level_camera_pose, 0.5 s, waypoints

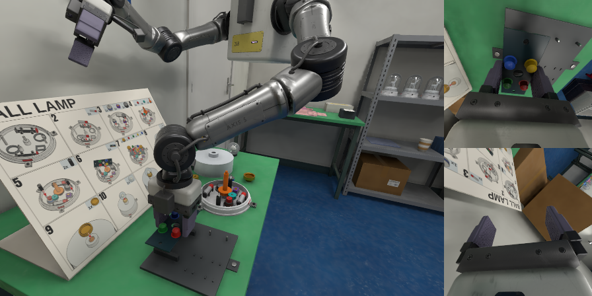R -307 -23 507, -2 76 -65, 63 -50 -60, 94. L -79 316 360, 0 100 0, 94 0 -34, 54. Base. Camera 380, 2 36 93, 100 -7 0
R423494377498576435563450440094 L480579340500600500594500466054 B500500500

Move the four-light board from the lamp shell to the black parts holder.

L480587340500600500594500466048
